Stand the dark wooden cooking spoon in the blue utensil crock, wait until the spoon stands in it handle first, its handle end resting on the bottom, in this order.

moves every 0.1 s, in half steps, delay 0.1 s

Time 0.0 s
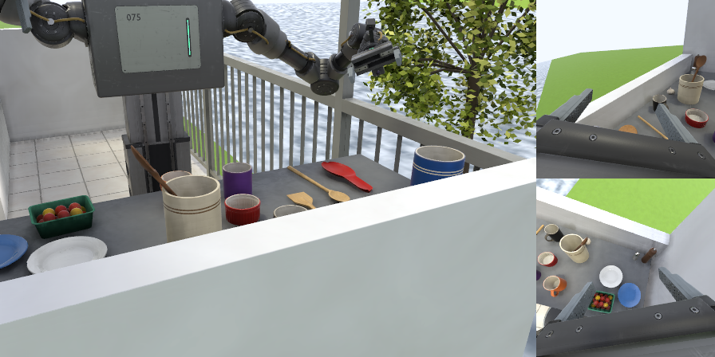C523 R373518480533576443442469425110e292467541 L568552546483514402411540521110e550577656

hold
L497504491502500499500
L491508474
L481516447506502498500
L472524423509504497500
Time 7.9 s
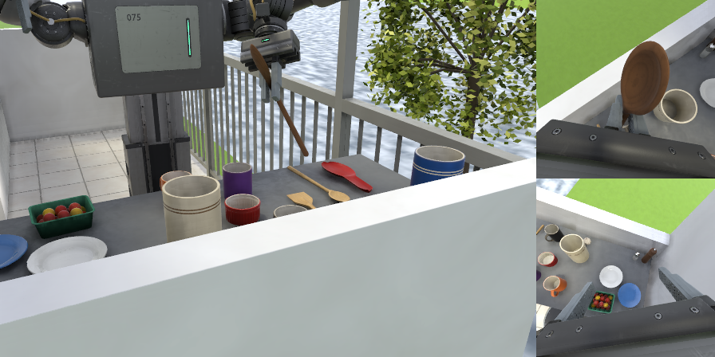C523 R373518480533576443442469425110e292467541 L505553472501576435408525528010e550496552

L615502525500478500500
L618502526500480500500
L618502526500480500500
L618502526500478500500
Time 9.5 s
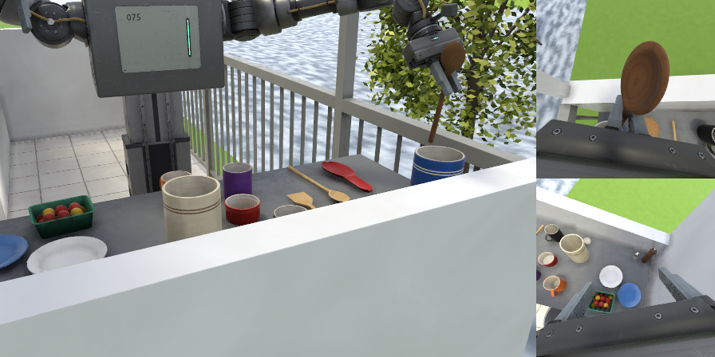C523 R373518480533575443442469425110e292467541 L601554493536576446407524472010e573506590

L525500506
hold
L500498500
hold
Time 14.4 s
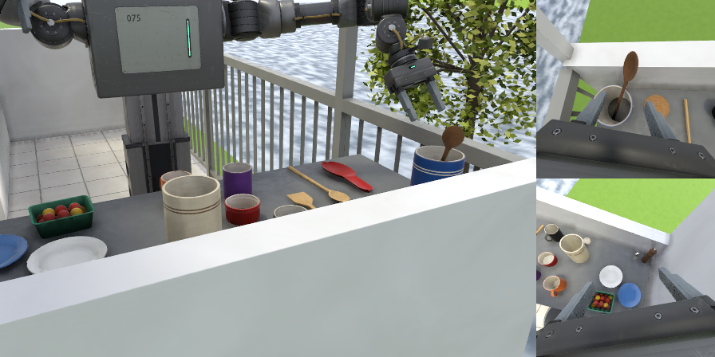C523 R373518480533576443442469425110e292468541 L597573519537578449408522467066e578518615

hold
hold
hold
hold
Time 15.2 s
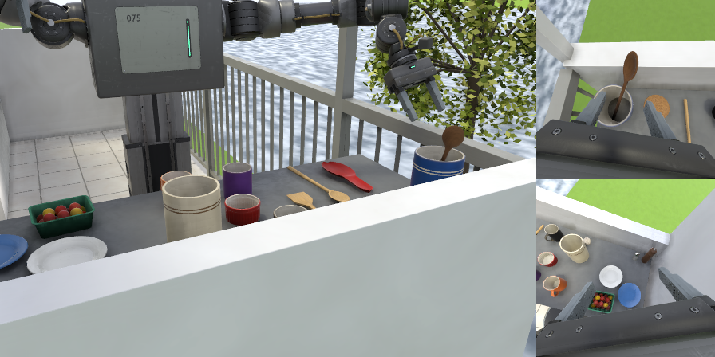C523 R373518480533576443442469425110e292468541 L597573519537578449408522467066e578518615

hold
hold
hold
hold
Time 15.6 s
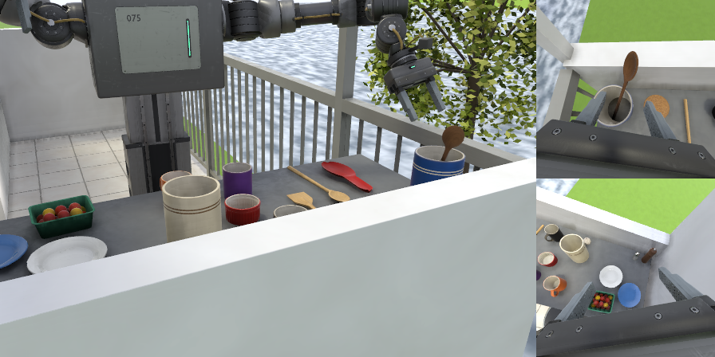C523 R373518480533576443442469425110e292468541 L597573519537578449408522467066e578518615

hold
hold
hold
hold
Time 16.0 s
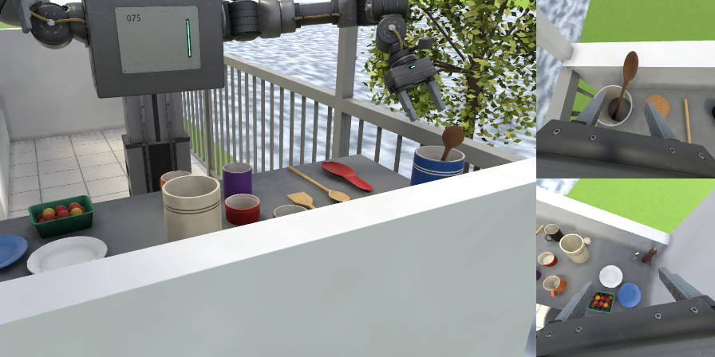C523 R373518480533576443442469425110e292468541 L597573519537578449408522467066e578518615

hold
hold
hold
hold
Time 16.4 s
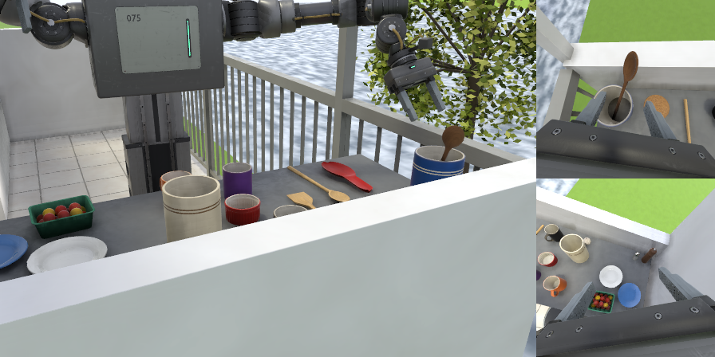C523 R373518480533576443442469425110e292468541 L597573519537578449408522467066e578518615

done
